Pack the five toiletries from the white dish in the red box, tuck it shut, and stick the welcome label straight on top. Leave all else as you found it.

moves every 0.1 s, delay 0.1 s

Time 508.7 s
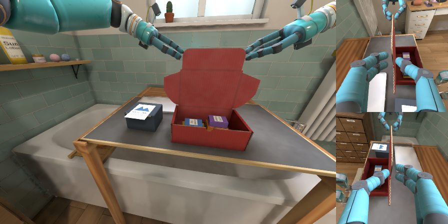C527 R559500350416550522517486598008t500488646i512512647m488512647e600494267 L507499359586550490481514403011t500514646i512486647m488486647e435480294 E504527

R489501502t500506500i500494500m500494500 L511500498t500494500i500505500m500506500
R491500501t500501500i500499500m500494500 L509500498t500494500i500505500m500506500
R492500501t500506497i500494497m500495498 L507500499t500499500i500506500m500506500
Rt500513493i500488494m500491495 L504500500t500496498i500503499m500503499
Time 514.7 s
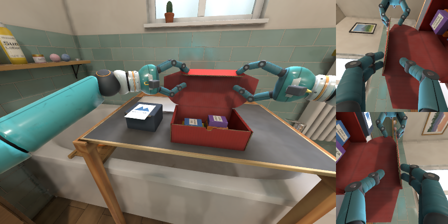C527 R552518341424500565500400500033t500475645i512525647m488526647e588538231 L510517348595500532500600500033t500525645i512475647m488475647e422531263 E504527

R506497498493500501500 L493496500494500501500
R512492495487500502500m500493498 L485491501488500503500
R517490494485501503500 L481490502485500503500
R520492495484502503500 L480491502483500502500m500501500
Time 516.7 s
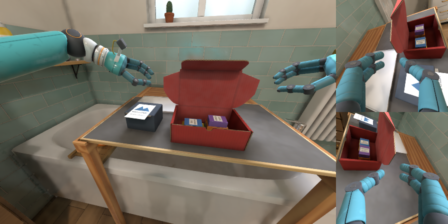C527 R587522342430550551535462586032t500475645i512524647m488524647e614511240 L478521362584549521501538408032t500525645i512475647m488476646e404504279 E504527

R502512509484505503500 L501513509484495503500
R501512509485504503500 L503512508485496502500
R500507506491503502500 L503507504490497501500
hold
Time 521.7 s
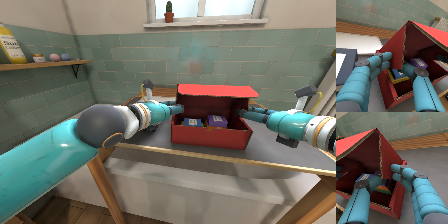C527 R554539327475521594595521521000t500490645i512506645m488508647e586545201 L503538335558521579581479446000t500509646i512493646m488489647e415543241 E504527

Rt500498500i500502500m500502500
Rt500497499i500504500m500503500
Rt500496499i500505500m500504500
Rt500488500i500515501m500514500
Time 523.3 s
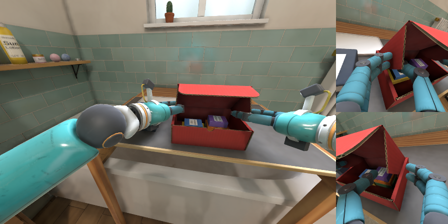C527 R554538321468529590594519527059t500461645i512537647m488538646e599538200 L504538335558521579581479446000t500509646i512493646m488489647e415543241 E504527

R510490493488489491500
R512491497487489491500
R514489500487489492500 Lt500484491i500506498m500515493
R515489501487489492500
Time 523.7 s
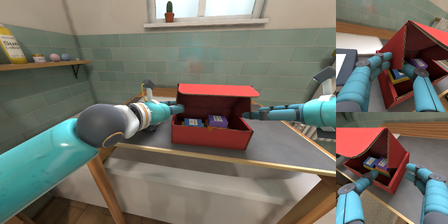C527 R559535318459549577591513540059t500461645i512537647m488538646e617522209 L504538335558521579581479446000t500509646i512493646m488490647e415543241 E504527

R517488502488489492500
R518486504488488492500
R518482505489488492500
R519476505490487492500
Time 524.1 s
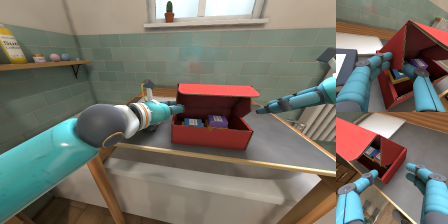C527 R566529319455567559584510553059t500461645i512537647m488538646e626505220 L504538335558521579581479446000t500509645i512493646m488490647e415543241 E504527

R517468506493485494500
R512460507497483496500
R499461507501483499500 Li500505499
R485467507504483501500
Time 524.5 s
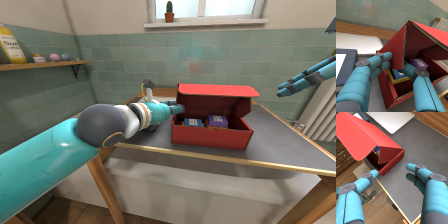C527 R572515321450575543571508570059t500461645i512537647m488538646e627494231 L504538335558521579581479446000t500509645i512493646m488490647e415543241 E504527

R469482508504483501500
R458494508504483499500
R451504508503484498500
R450510508502486499500
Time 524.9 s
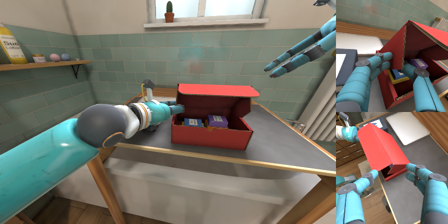C527 R557508324440573533550502587059t500461645i512537647m488538646e620495244 L504538335558521579581479446000t500509645i512493646m488490647e415543241 E504527

R451513509501489499500
R455515509501491499500
R466519508501493499500
R477523508500496500500
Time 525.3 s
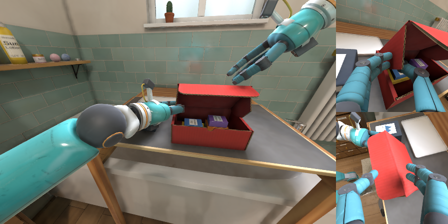C527 R536514327437574523535500594059t500461645i512537647m488538646e610499255 L504538335558521579581479446000t500509645i512493646m488490647e415543241 E504527

R490523510500498500500
R499521510
R502513507
hold
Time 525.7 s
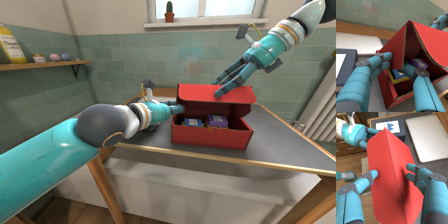C527 R531523331437574521532500595061t500460646i512537647m488538646e606503257 L504538335558521579581479446000t500509645i512493646m488489647e415543241 E504527

hold
Li500504499m500516492
Rt500502500 L500500500500500500500
hold
R500501500 L501501501
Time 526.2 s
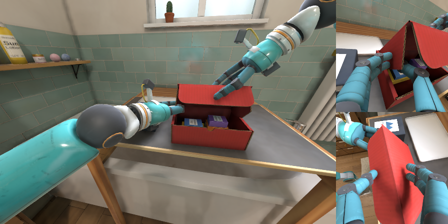C527 R531523331437574522532500595061t500460646i512537647m488538646e606503257 L503538335557521579582479446000t500508645i512493646m488489646e415543240 E504527

Rt500503500
hold
Lt500489495i500503500m500511496
L501503501499501500500t500497499i500501500m500503499
L501504501498502500500t500501500i500499500m500499500
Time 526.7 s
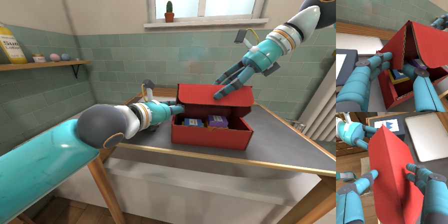C527 R531523331437574522532500595060t500461646i512537647m488539646e606503257 L504538335558521579582479446001t500509646i512493646m488489646e415543241 E504527

Lt500502500i500497500m500497500
R500500501 Lt500503500i500496500m500496500
Rm500499501 Lt500506500i500494500m500495500
Lt500511500i500488500m500489500
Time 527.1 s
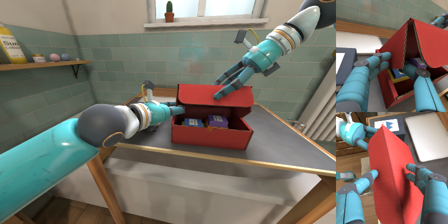C527 R531523331437574522532500595060t500461646i512537647m488539647e606503257 L504539335559522578581479445008t500512646i512489646m488485647e414542242 E504527

hold
Rm500498500 Li500493501m500496500
hold
Lm500502500
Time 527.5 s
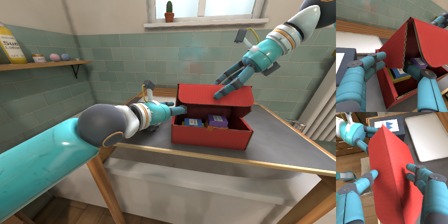C527 R531523331437574522532500595060t500461646i512537647m488538647e606503257 L504539335559522578581479445026t500522646i512479647m488479646e414542242 E504527

Rm500498499
L499499496
L496498485501500501500
R500503501 L492497476503501503500
R501508505 L485494476506505506500
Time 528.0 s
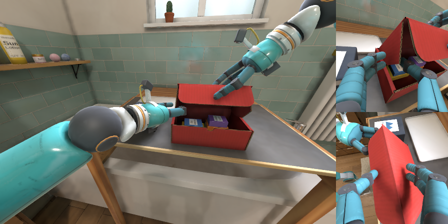C527 R531523331437574522532500595060t500461646i512537647m488538646e606503257 L502538329559522578581481444025t500522646i512479647m488479646e412544237 E504527

R501513508501500500500t500502499 L478492482508507509500e458484499
R501516509503501499500 L472492490508506513500
R501517506506501499500 L470491497506502514500
R501518499511500498500 L471491500504496514500
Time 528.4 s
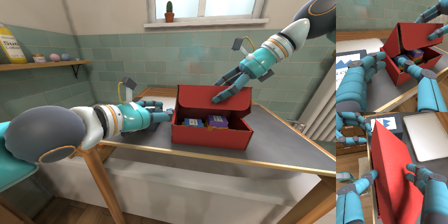C527 R532528334437574525532495595060t500460645i512537647m488537646e605505256 L490534324560524576578502438025t500522646i512479647m488479646e395536238 E504527

R500519494516500497500t500503500m500501500 L474491501502492514500
R499519491517500497500 L478492500500489513500
R499516492516500497500t500503501 L481493500500488511500e505502504
R500510496t500503501m500500501 L483495499499487510500e510505504
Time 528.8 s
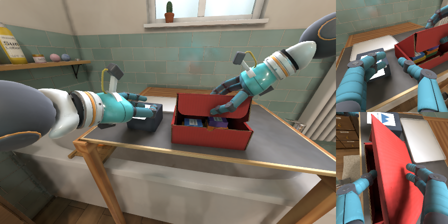C527 R531534331440568542531472591060t500461645i512537647m488539646e609512246 L480531324543533584584519450025t500522646i512479647m488479646e393535238 E504527

L485495498498486510500e516507505
L488495497498485510500e520508505
Rm500498500 L489497495499485509500e522509505
Rt500504500 L490498493499485509500
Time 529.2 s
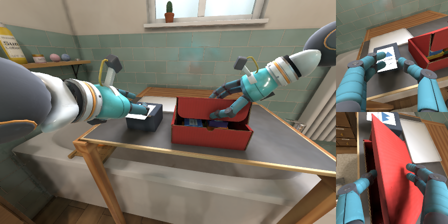C527 R531535331440567543531470590061t500460646i512537647m488539647e609513245 L473529323519539590590531468025t500522646i512479647m488479646e401538240 E504527

L492499491498486509500
L493498490498486509500
L493500488498485509500
Rm500497500 L494500487498485509500
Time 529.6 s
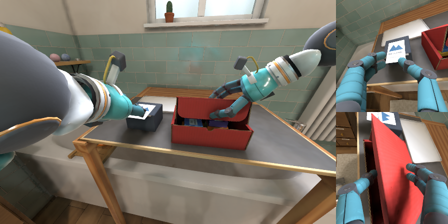C527 R531535331440567543531470590061t500461646i512537647m488539647e609512245 L469528318493542591590542487025t500522646i512479647m488479646e412542242 E504527

L496500488498487507500
L498500493499492504500
hold
Rt500504499m500497500
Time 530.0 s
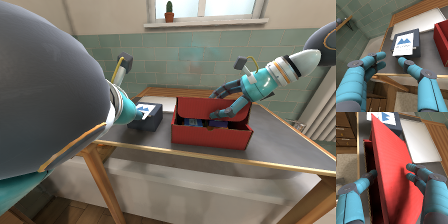C527 R531535331440567543531470590060t500461646i512537647m488539647e609512245 L467528315479542588588548498025t500522646i512479647m488479646e419543243 E504527

hold
hold
R500509499505501499500m500496500 L500505501500503507500e500503491
R499515496508501499500 L499510502501505514500e498505487
R494515495505501500500 L499511502502506517500
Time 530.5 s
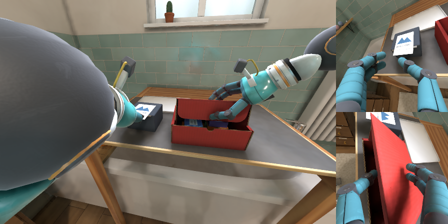C527 R531537330441565548531463588060t500461645i512537647m488539647e610515242 L467530315478539589582557495025t500522646i512479647m488479646e419544240 E504527

R490512496500501500500 L499511503502506517500
R487508498493501501500t500503500 L499510504502505516500
R486504499486501503500m500492500 L499511504501505516500
R489502499483502504500m500490500 L499510503501506517500
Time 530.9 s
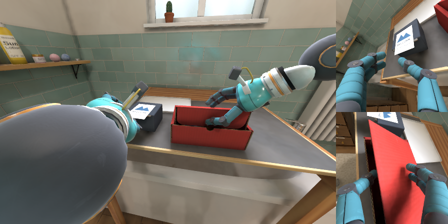C527 R527539329441567545534470589063t500461645i512537647m488545647e607516244 L467534316477531592564576491025t500522646i512479647m488479646e413543241 E504527

R493503499482502504500t500504500i500497500m500494500 L499510504502506517500e487493506
R495505500481501505500t500507499i500495499m500492500 L500511504502506516500e488493507
R496507500481501505500 L500510505501506516500e489493506
R497512499483501504500t500509499 L499511505501505517500e491494506
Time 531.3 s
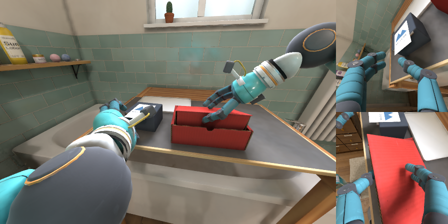C527 R526539329438572531537492593066t500459646i512534646m488551645e604513251 L467539318478522595542590489025t500522646i512479647m488479646e408540243 E504527

R498517499486501503500t500511499i500497500m500487501 L500510506501505516500
R498518499t500513499m500485502 L500510507501506516500
R499511501493500502500t500511499i500499500m500485501 L501509508502506516500
Rt500494500i500506500m500490501 L501508508502506517500
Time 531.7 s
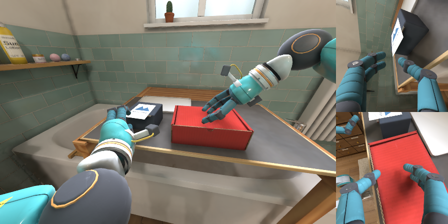C527 R526542329438574525538501593052t500469645i512531646m488546646e603513252 L467543320481514597517598489025t500522646i512479647m488479646e405537245 E504527

Ri500507501m500490501 L501509507501505516500e495493509
Rt500492501m500488501 L500505505501503509500
Rm500487501
Ri500501500m500486501
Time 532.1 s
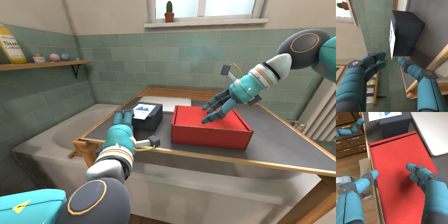C527 R526541329437574524538502593063t500461645i512538647m488544646e602513252 L467545322484510598502599490025t500522646i512479647m488479646e403535248 E504527

Rm500485501
R499505497t500504500i500496500m500491500 L501500501
R504497498t500512500i500488500m500488500 L501501505
R512488499498498501500t500512500i500488500m500487500 L502501509
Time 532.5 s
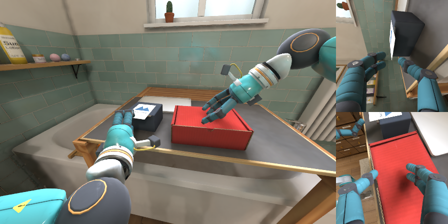C527 R526541328437574523537503593054t500464646i512535647m488536647e603513252 L467546323484510598502599490025t500522646i512479647m488479646e404535248 E504527

R526481504500496502500t500512500i500488500m500488500 L503500512
R538481507501495502500t500508500m500487500 L504501514
R543486508502494502500t500506500i500494500m500494500 L504502514
R542490508503493502500t500505500i500495500m500494500 L503502513
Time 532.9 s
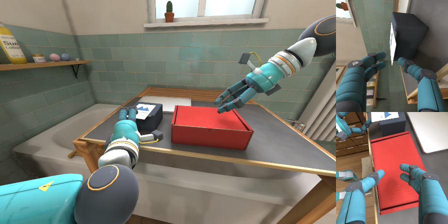C527 R541533331434572520531502595029t500476646i512523647m488522647e608507251 L469546329484510598502599490025t500522646i512479647m488479646e406535251 E504527

R537494507502494502500t500505499i500496499m500497499 L502502510
R528496505502496501500t500502500i500497500 L502502507
R515498503501498501500m500499500 Le501497505
L500501501
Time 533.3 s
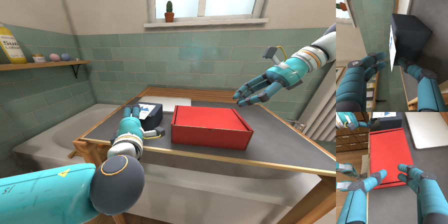C527 R553531333431570517524500597022t500480646i512519647m488519646e610505251 L470546332484510598502599490025t500522646i512479647m488479646e407534253 E504527

R500501500
hold
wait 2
R500501500
R500502500
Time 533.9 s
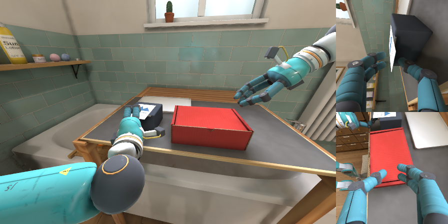C527 R554532333431570517525500597022t500480646i512519647m488519647e610505251 L470546332484510598502599490025t500522646i512479647m488479646e407534253 E504527

hold
L500500500
R500500500
hold
Lt500494500i500506500m500505500
hold
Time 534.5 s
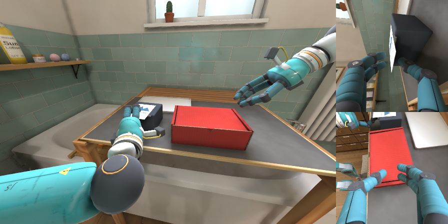C527 R554532333431570517525500597022t500480646i512519647m488519647e610505251 L470546332484510598502599490024t500521646i512480647m488480647e407534253 E504527

Li500506500m500505500
Lt500494500i500506500m500505500
Lt500494500i500506500m500505500
Li500506500m500505500
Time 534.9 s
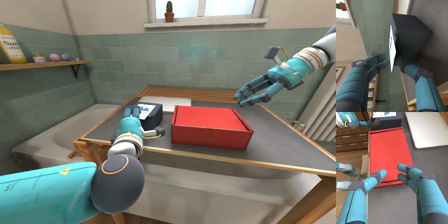C527 R554532333431570517525500597022t500480646i512519647m488519647e610505251 L470546332484510598502599490009t500513646i512487647m488486647e407534253 E504527

Lt500494500i500506500m500505500
Lt500494500i500506500m500505500
Li500505499m500505500
Li500504499m500505500
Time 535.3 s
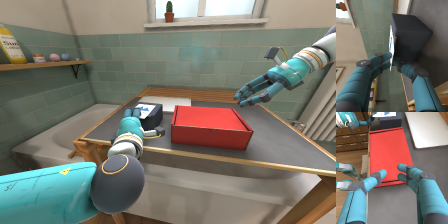C527 R554532333431570517525500597022t500480646i512519647m488519647e610505251 L470546332484510598502599490000t500508646i512492648m488491647e407534253 E504527

L500496500499502501500t500497498m500502499
L500487500499505502500t500494497i500506497m500503498
L499480500499509502500t500490495i500508497m500505497
R500500500 L499477500498512502500i500507497m500506497
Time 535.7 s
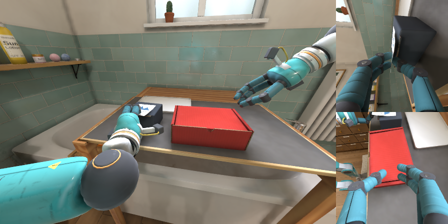C527 R554532333431570517525500597022t500480646i512519647m488519647e610505250 L470541332492511599499599489000t500507646i512494647m488492647e402531254 E504527

L499477500498514503500
L500479500498516503500i500507497e469473507
L501482501498517503500e469469507
L502484501498517504500e471469506
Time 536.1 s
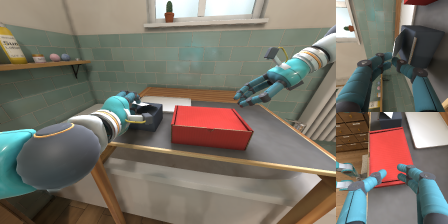C527 R554532333431570517525500597022t500480646i512519647m488519647e610505251 L470532332514515598491599486000t500507645i512494647m488492646e389520257 E504527

L503486501498517504500e474469505
L504488501498517504500
L506488501498517504500
L507490501497517503500
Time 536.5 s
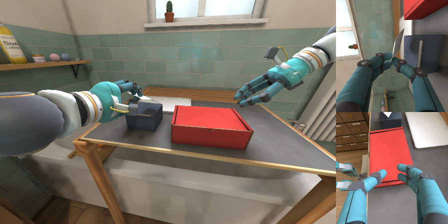C527 R554532333431570517525500597022t500480646i512519647m488519647e610505251 L473527332537519591482597487000t500507645i512494647m488492646e379506259 E504527

L508492502497517503500
L510493502498517504500
L512494502498517504500
L514494502497517503500
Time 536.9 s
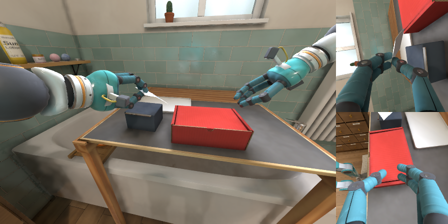C527 R554532333431570517525500597022t500480646i512519647m488519647e610505251 L478524333558525578473596489000t500507645i512494647m488492646e375495261 E504527

L517495502497517503500
L519496503497518504500
L522497503497518504500
L525498503498517504500
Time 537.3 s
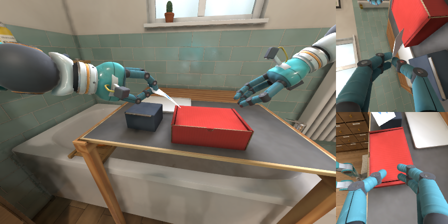C527 R554532333431571517525500597022t500480646i512519647m488519647e610505251 L486522334574532559466594493000t500507645i512494647m488492646e377483269 E504527

L529499503498517504500
L534499504497517503500
L537500504498515503500
L540501504498513503500
